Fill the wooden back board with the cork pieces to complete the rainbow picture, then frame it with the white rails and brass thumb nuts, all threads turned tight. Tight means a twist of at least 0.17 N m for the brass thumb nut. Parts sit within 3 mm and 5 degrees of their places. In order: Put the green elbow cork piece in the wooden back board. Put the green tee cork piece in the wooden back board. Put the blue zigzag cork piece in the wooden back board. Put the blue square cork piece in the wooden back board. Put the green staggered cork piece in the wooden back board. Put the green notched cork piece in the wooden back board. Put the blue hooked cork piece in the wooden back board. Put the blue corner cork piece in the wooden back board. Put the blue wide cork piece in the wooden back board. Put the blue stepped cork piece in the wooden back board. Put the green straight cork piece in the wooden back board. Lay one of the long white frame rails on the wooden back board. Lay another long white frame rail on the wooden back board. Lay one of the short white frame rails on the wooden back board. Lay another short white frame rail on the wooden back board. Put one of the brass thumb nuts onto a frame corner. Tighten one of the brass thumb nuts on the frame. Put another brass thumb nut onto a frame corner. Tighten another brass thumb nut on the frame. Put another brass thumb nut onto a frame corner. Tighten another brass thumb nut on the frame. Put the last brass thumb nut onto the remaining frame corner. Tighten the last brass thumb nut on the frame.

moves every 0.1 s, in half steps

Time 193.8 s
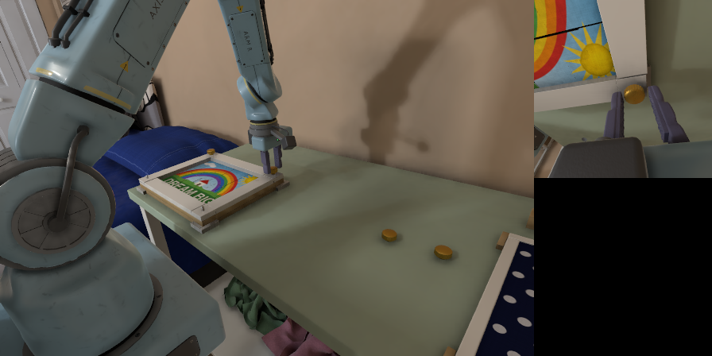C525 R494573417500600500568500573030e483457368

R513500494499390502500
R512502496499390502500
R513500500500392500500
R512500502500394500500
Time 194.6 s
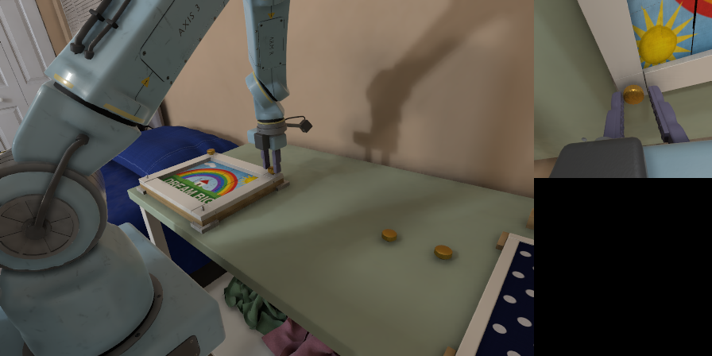C525 R498573417500600501437499577030e497463360

hold
hold
R496500499499526502490
R492500499500554500500
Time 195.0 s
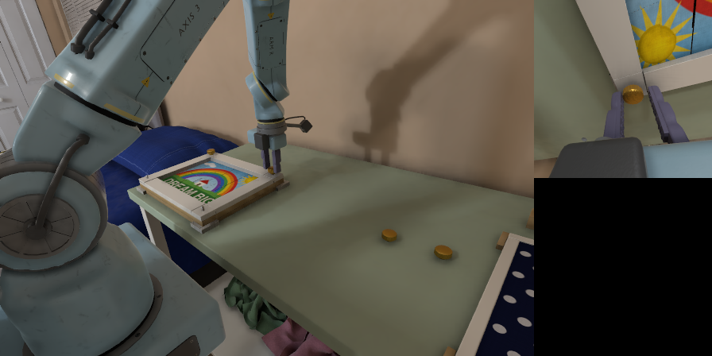C525 R498573418500600500441500581027e496462361

R492500499500582500500
R490500499502600501500
R489500500500608500500
R489500502500610500495
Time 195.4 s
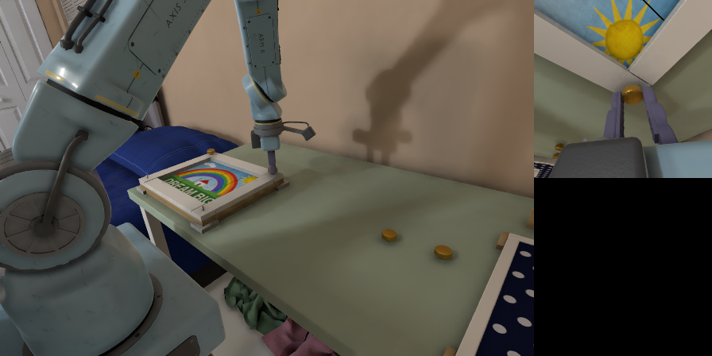C525 R496573417500600500508500600023e490459364

R490500505500612500500
R491500507500610500500
R493500508500608500500
R494500511500610500500
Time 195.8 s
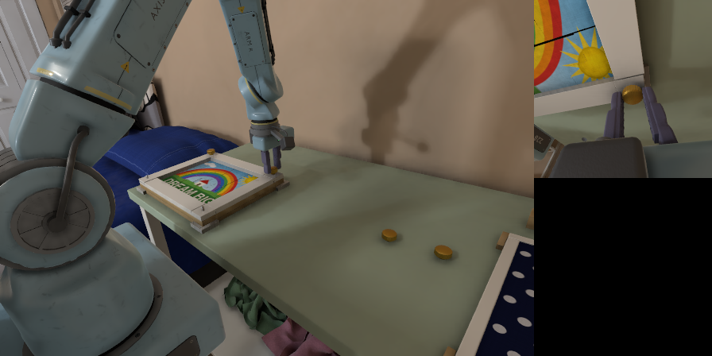C525 R494574418499600501573500569023e482457369

R496500511498612499500
R498500512498612499500
R500500511500608500500
R502500511501608498500
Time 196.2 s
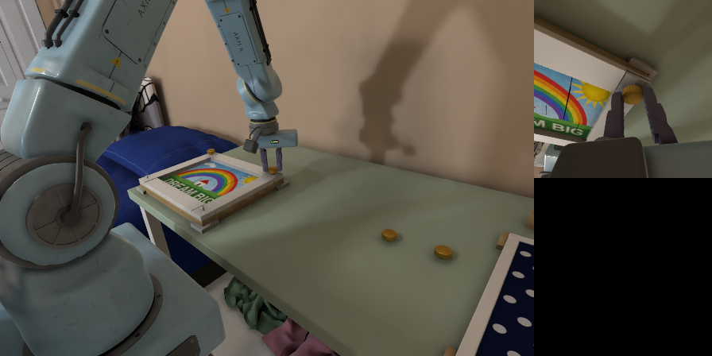C525 R493574420499600500598501481023e474457375

R505500510500610500500
R507500509500610500500
R508500507500608500500
R509500505500610500500
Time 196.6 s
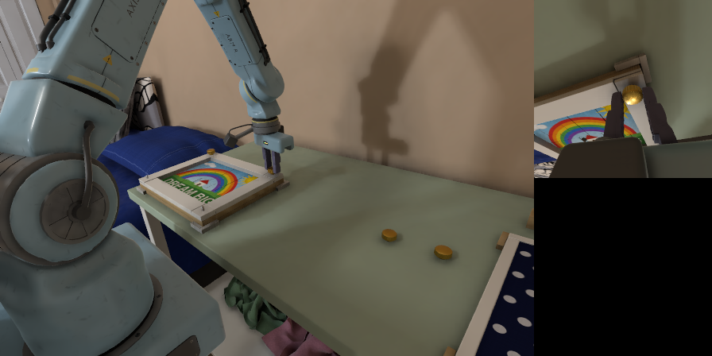C525 R494574422500600500552501414023e467458380

R510500501500610500500
R511500500500610500500
R510500497500610500500
R510500497500610500500
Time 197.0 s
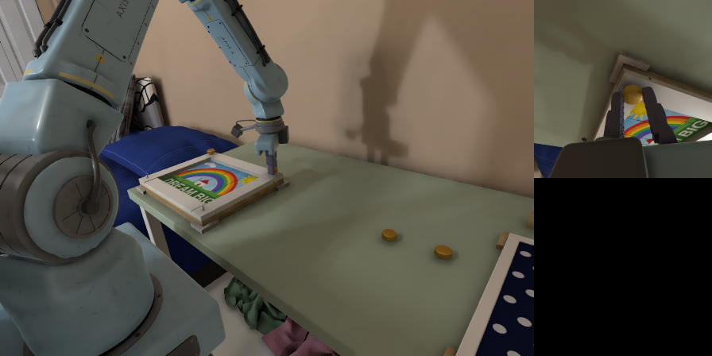C525 R497574423500600501470501405023e459459386

R508500494499610502500
R507500492499610502500
R503500491500608500500e456518529
R501500490498610499500e453520530
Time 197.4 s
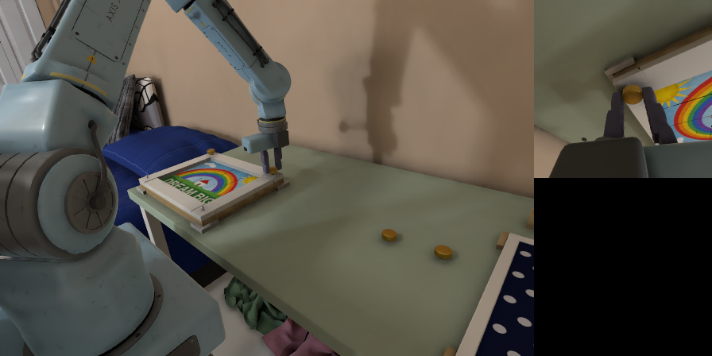C525 R499574421500600500409500459023e451463391

R500500489498608499500e459520526
R499500491500606500500e462520525
R496500492500590500500e465520522
R498500495500560500500
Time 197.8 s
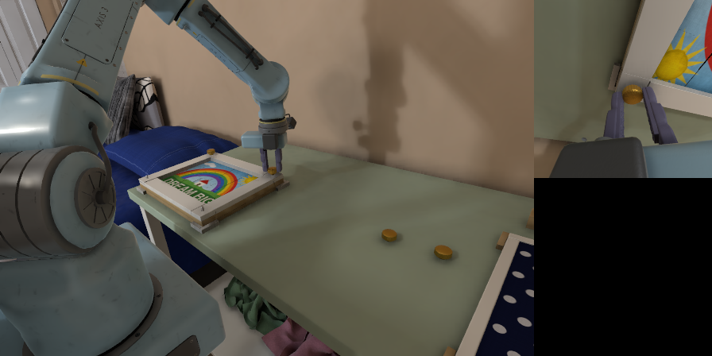C525 R499574419500600499404500527023e443467397

R500500500500510500500
R502500505500460500510
R504500508500420500507
R505500510500398500500
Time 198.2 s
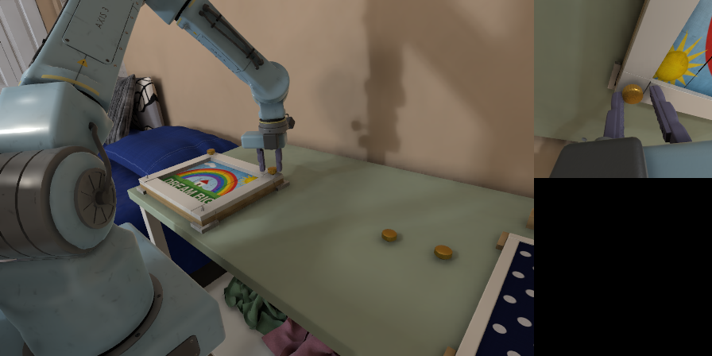C525 R499574419500600499403500523031e445466395

R502500511500390500500
R498500512499388502500
R494498513499390502500
R492500512500390500500
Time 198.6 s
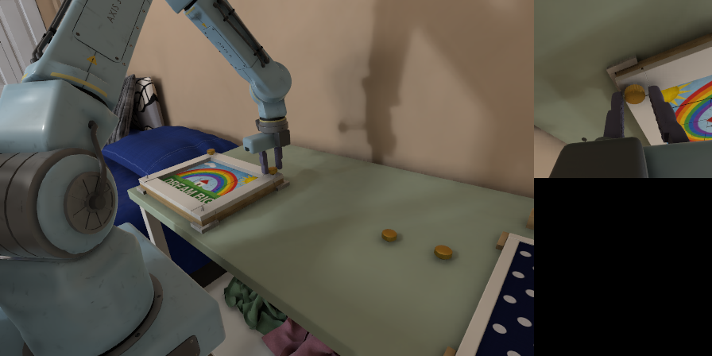C525 R499574422500600500424500435030e454462390

R488500509500390500500
R488500504500390500500
R487500502500392500500
R485500499500390500500
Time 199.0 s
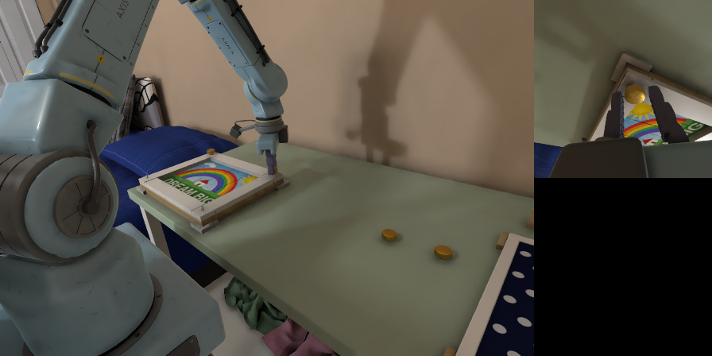C525 R496574423500600500497500400030e461459385

R488500498500390500500
R489500494500392500500
R490500492500390500500
R491500490500390500500
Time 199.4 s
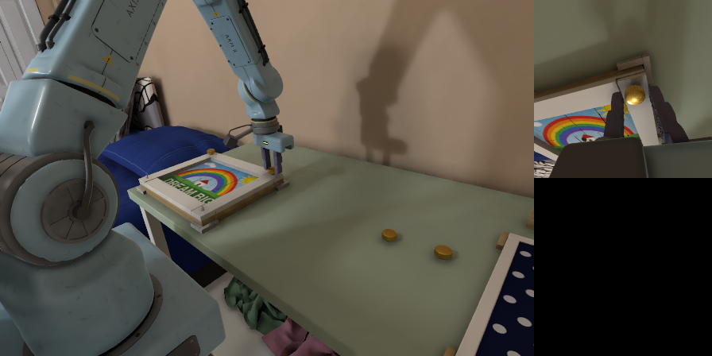C525 R493574422500600500573500431030e468457379

R493500489500390500500
R496500488500390500500
R498500487500390500500
R501500485500390500500
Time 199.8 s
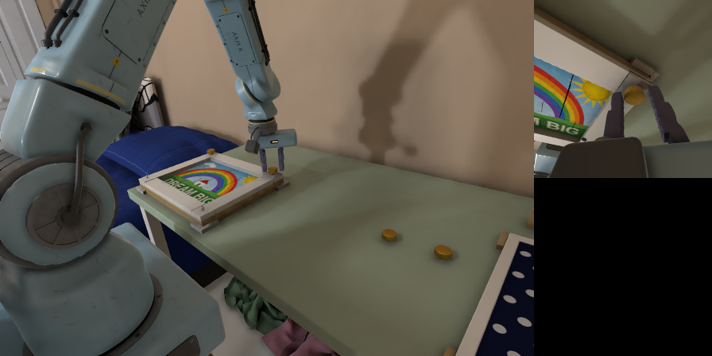C525 R492574420500600501600500508030e475456374

R503500486500392500500
R506500487500392500500
R510500491500390500500
R512500491500390500500
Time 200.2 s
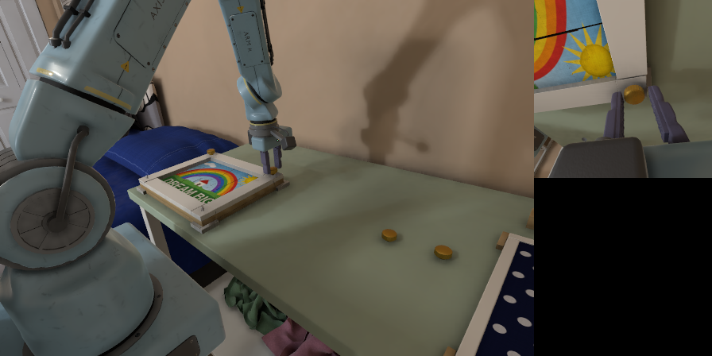C525 R494574417500600501560499580030e484457368

R513500494500392500500
R513500498500392500500
R513500500500390500500
R512500502500392500500
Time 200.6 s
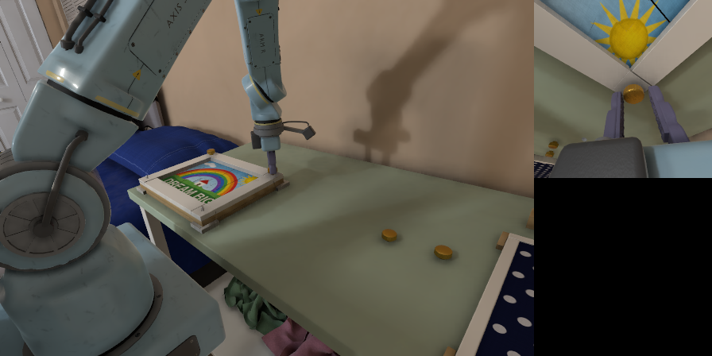C525 R497573417500600501481499598030e492460362

R509500505500412500500
R506502506499436502500
R502502505499466502500
R501500503500490500500
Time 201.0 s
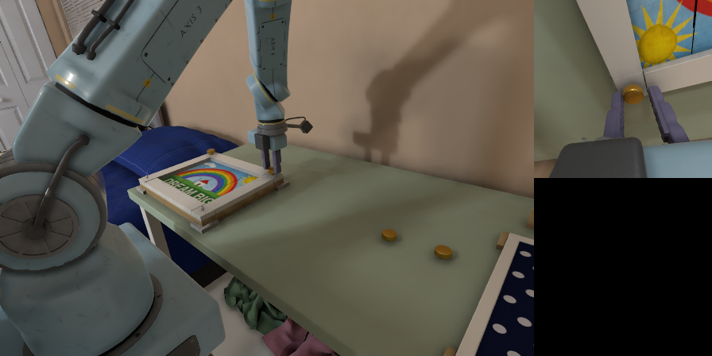C525 R498574418499600501436499577030e498463360

hold
R500500500500500500500
hold
R498500499500504500490
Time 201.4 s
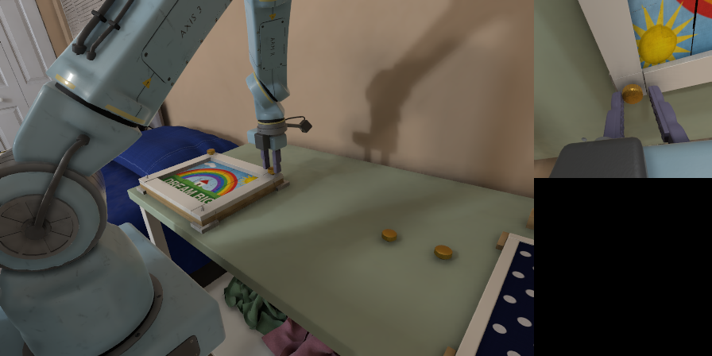C525 R498574418500600501436499577030e498463360

R496500499500526500500
R494500498500552500500
R490500499500580500500
R488500498500600500495
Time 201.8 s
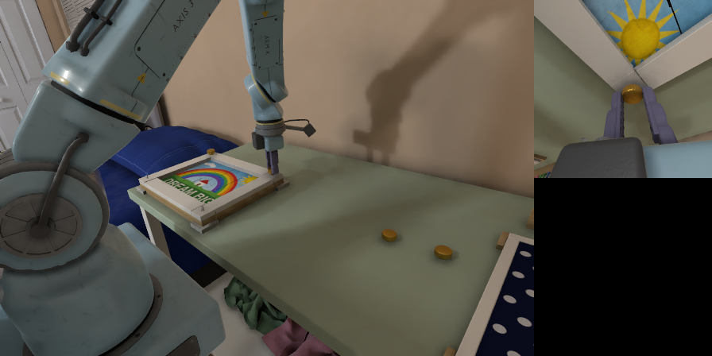C525 R497574417500600501478499597023e494461362

R487500500500608500500
R489500502500610500500
R487500506500610500500
R489500507500610500500
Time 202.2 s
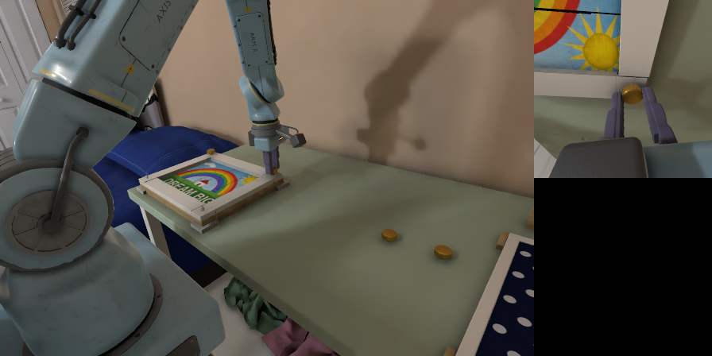C525 R494574417500600501557500582023e486458367

R492500510500610500500
R494500511500610500500
R496500511500610500500
R498500512500610500500
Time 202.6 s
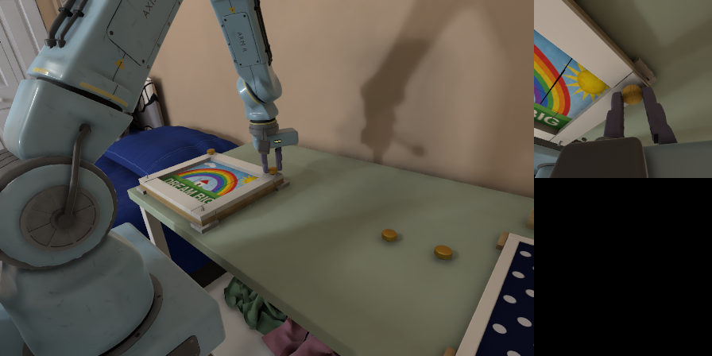C525 R493574419500600501597500523023e478457372

R500500513500610500500
R502500511500610500500
R505500510500610500500
R507500509500610500500
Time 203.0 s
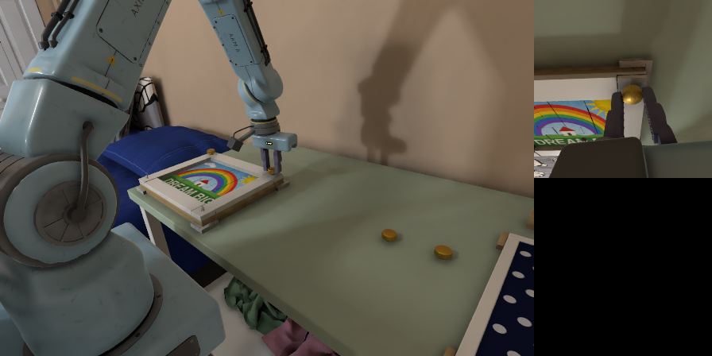C525 R494574422500600501576501434023e470457378

R508500507498610499500
R511500506498610499500
R511500504500610500500
R510500501500608500500
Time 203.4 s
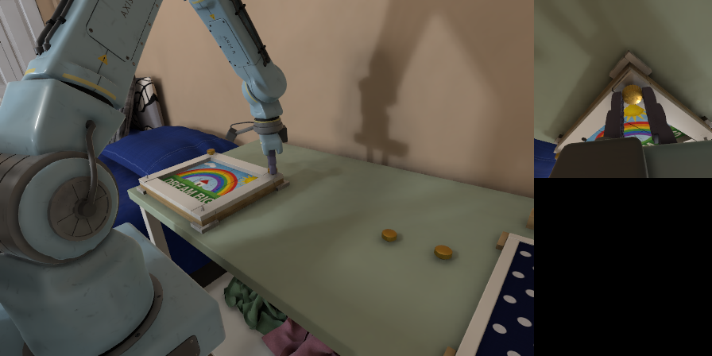C525 R496574423500600500501500400023e463458383

R511500500500610500500
R510500497500610500500
R508500494500610500500
R507500492500610500500
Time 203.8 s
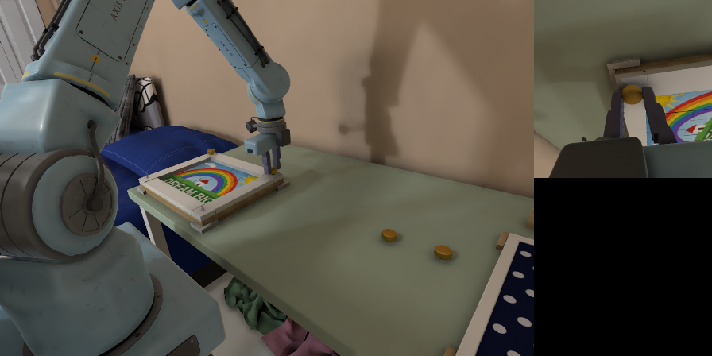C525 R498574422500600500426500432023e456461388

R505500491500608500500
R503500491500610500500
R501500490500610500500e453522530
R499500491500606500500e453524530
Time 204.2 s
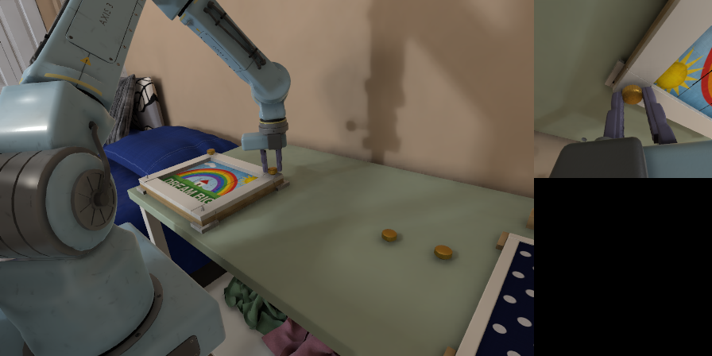C525 R499574420500600500400500499023e448465394

R498500493500588500500
R498500495500560500500
R500500500500510500500
R503500503500460500510
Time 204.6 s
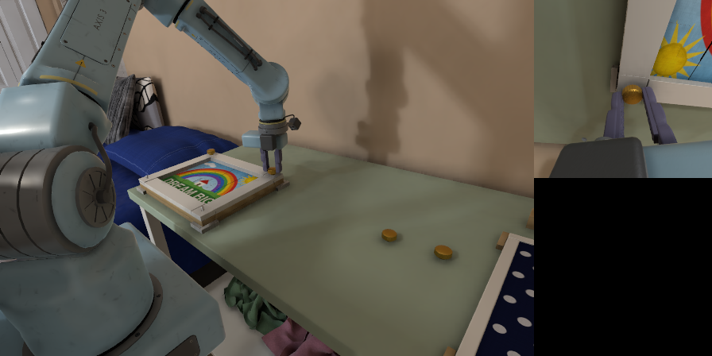C525 R499574419500600500407500537023e443467397

R506500508500420500508
R505500510500396500500
R502500513500390500500
R497500514500390500500
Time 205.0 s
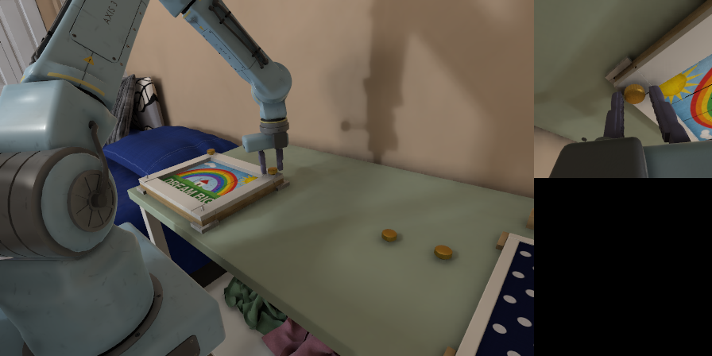C525 R499574421500600500407500462031e450464393

R492500512500390500500
R490498509500388500500
R489498507500390500500
R490500505500390500500
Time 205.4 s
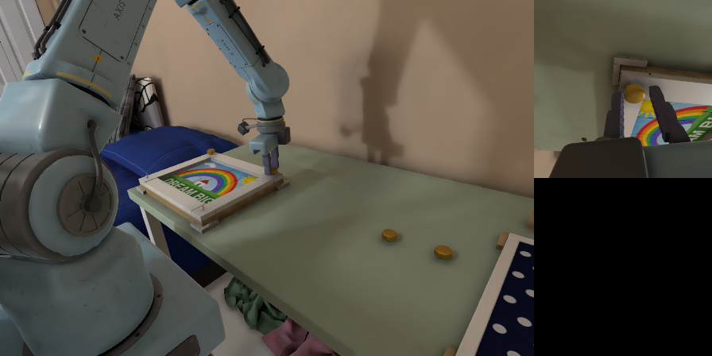C525 R497574423500600500467500405031e458460387

R489500502500392500500
R487500500500392500500
R486500497500390500500
R487500495500390500500
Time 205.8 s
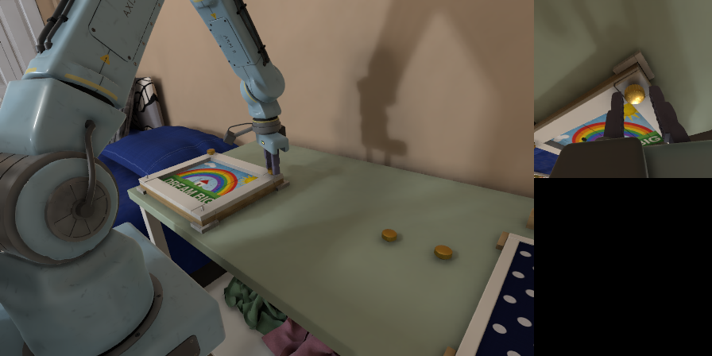C525 R494574423500600500549500413031e465458382

R490500492500392500500
R491500490500392500500
R493500489500390500500
R496500488500390500500
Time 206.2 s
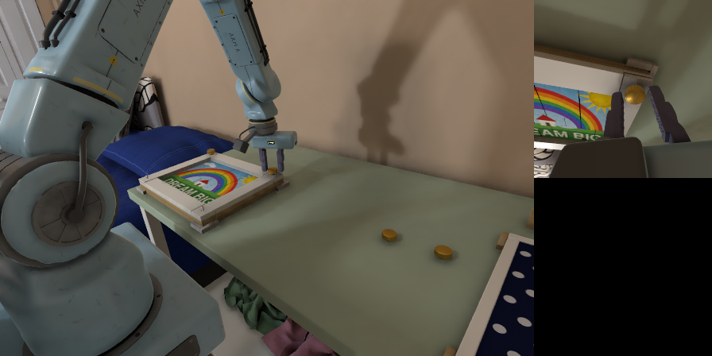C525 R492574421500600500594500467031e472457377

R499500485500390500500
R501500485500392500500
R504500489500392500500
R508500490500392500500
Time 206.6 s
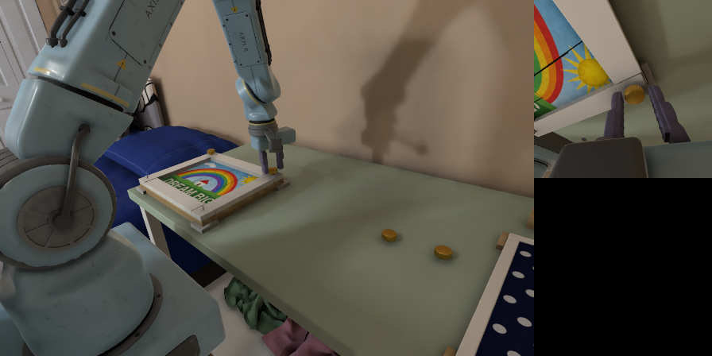C525 R493574418500600500582500557031e479457371

R510500491500390500500
R512500491500390500500
R511502493499392502500
R512502496499392502500
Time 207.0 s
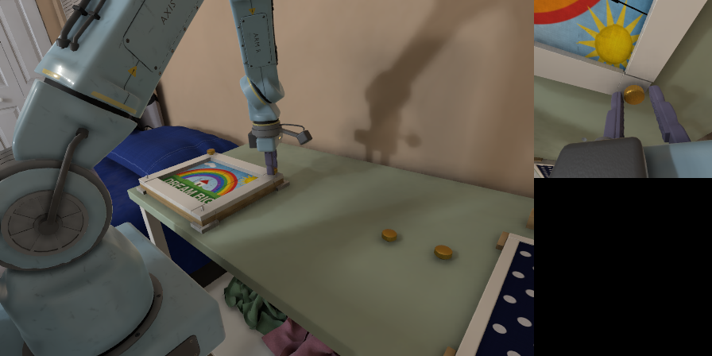C525 R495574417500600500512500599031e488459365

R515500501500390500500
R514500503500394500500
R509500505500412500500
R504500506500434500500
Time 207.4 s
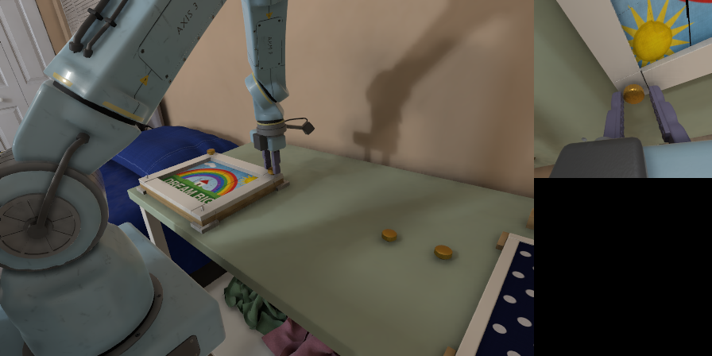C525 R498574417500600501444500583031e496462361

R501500504499464502500
hold
R500500500500500500500
hold
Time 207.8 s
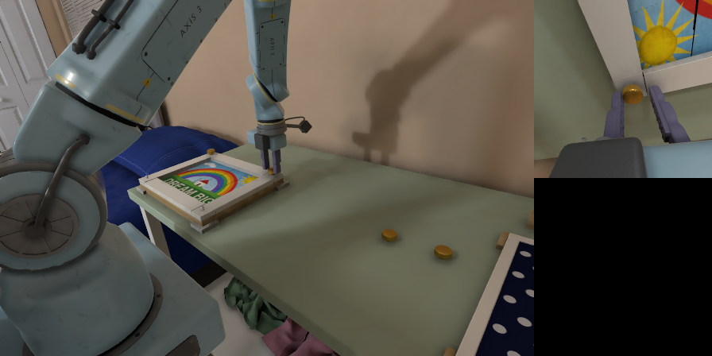C525 R498574418500600500436500576031e497463360

R500500500500504500489
R498500499500526500500
R494500498500552500500
R492500499500578500500
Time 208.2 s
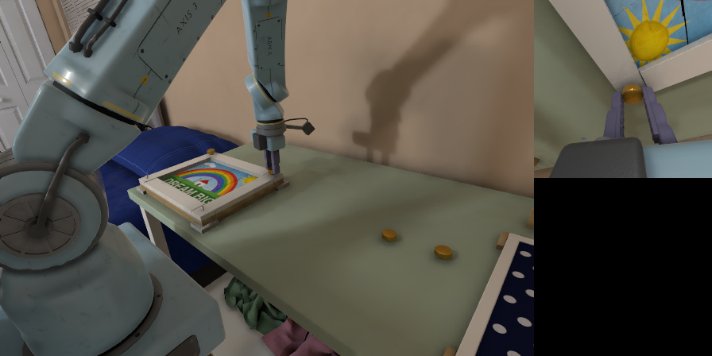C525 R497574417500600500459500591023e496462361

R490500499500600500500
R489500500500608500496
R489500502500612500500
R489500507501612498500
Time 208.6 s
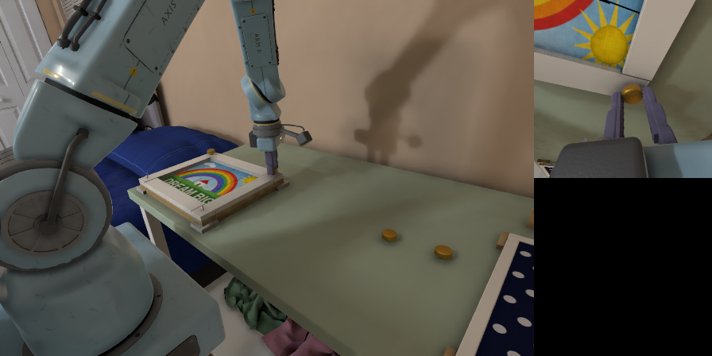C525 R495574417499600500539500592023e488459366

R491500507501612498500
R492500510500610500500
R494500511500610500500
R496500511500610500500
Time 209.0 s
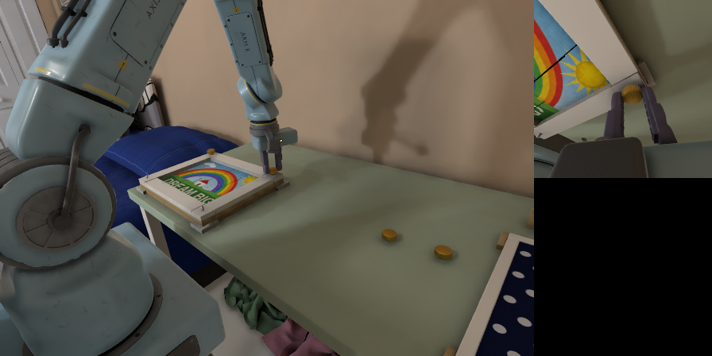C525 R493574419499600500594500533023e480457371

R498500512501610498500
R502500513501610498500
R504500512500610500500
R507500511500612500500
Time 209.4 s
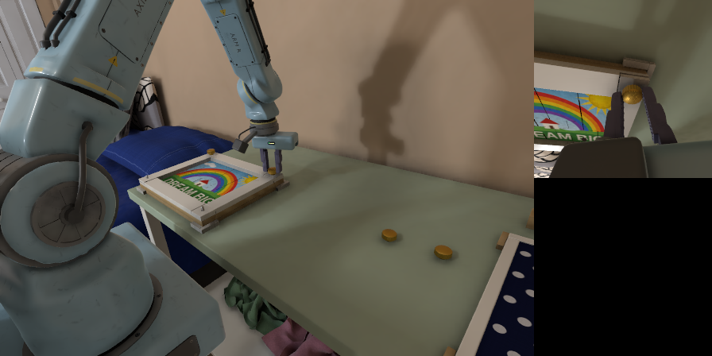C525 R493574421500600500587500451023e472457377

R507500509500610500500
R510500508500610500500
R511500506500610500500
R511500504500610500500
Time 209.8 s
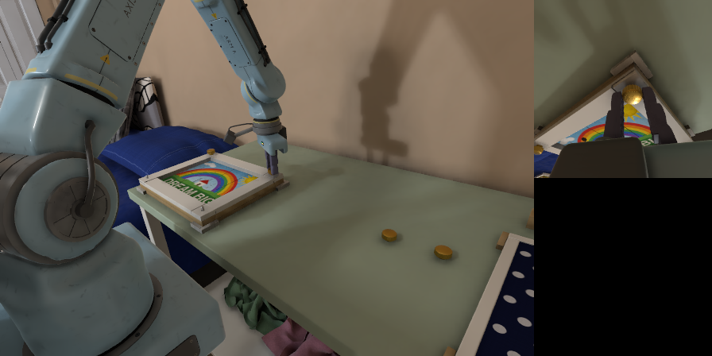C525 R495574422500600500532500405023e465458382

R512500502500608500500
R511500498500610500500
R510500497500610500500
R508500494498610499500
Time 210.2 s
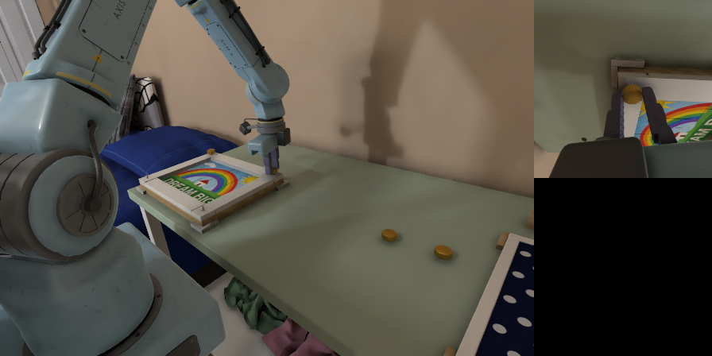C525 R497574422500600500442500418023e458460387

R507500492498610499500
R505500491500610500500
R503500491502608501500
R501500490500608500500
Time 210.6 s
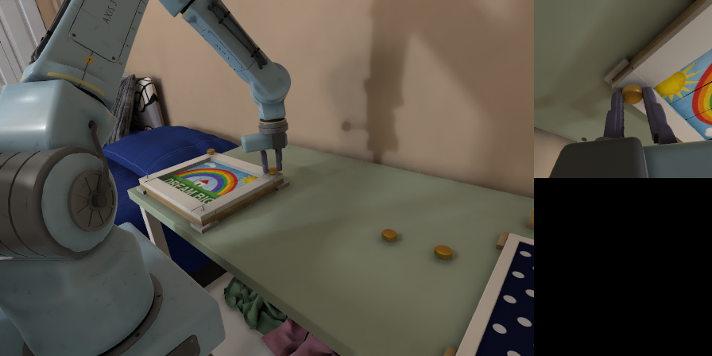C525 R499574420500600500401500488023e450463392

R500500489500606500500
R498500493500590500500
R498500495500562500500
R500500500500510500500
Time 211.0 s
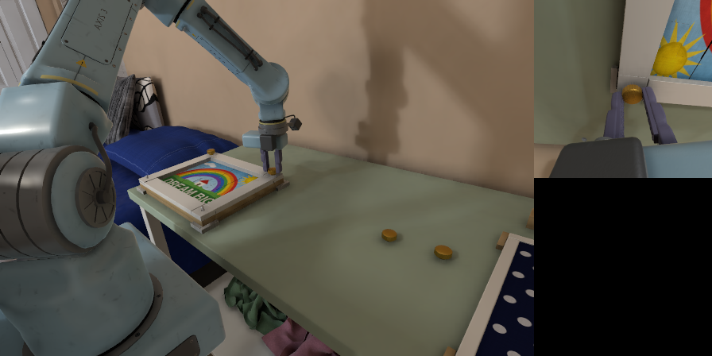C525 R498575418500600500410500543023e443467397

R503500503500460500510
R506500508500420500508
R505500510500398500500
R502498513500390500500
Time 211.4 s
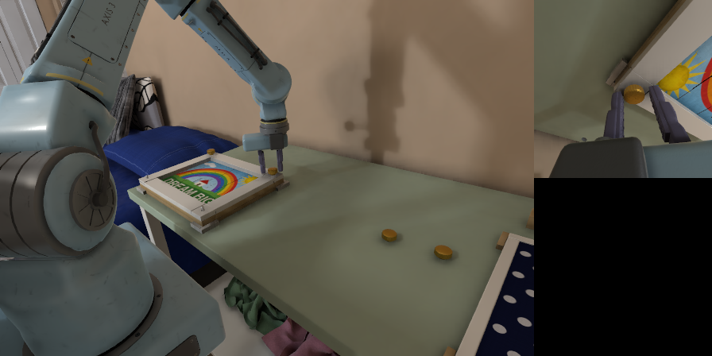C525 R499575420500600500402500483031e449464394

R497498514500390500500
R494500511500390500500
R490500509500390500500
R488500509500390500500
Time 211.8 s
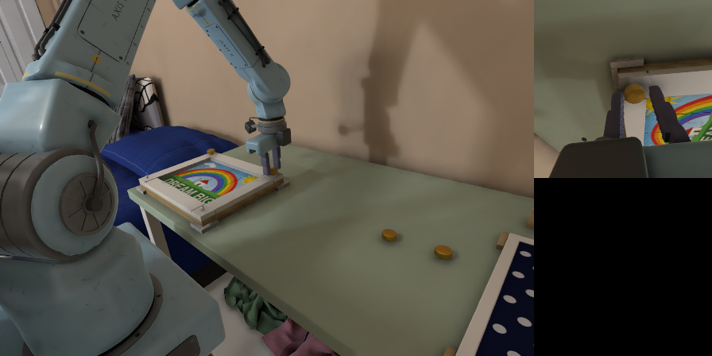C525 R498574423500600500448500415031e457461388

R487500506500390500500
R489500502500392500500
R487500500500390500500
R486500497500390500500
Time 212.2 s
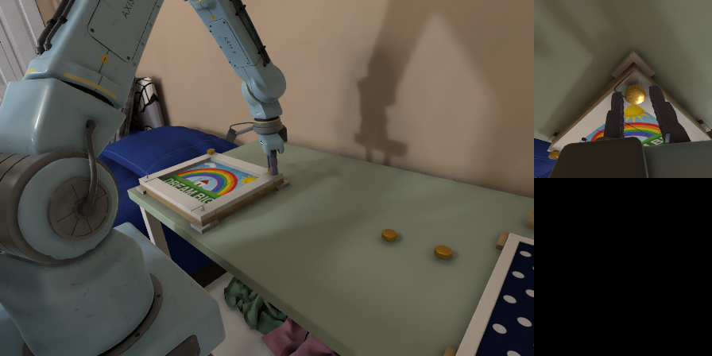C525 R495574423500600500528500404031e464459383

R487500494500390500500
R490500492500390500500
R491500490500390500500
R493500489500390500500
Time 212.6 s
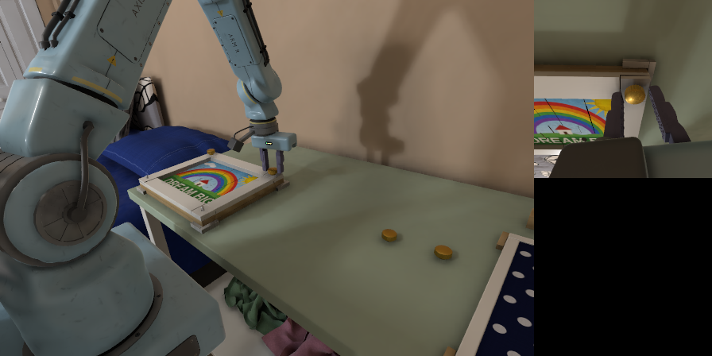C525 R493574422500600501590500457031e470457378

R496500486500390500500
R500500487500392500500
R500500487500392500500
R503500486500392500500
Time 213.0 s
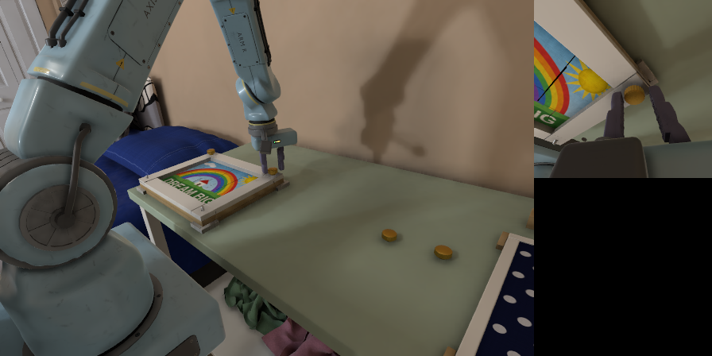C525 R493574419500600500592500539031e478457372

R506500487500390500500
R510500491500390500500
R512500491500392500500
R513500494500392500500
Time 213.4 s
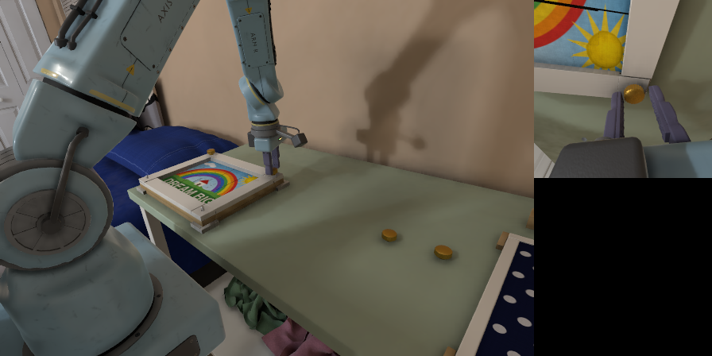C525 R495574417500600500533500594031e486458366

R513502498500390500500
R513502500500390500500
R512500502500394500500
R509498505500412500500
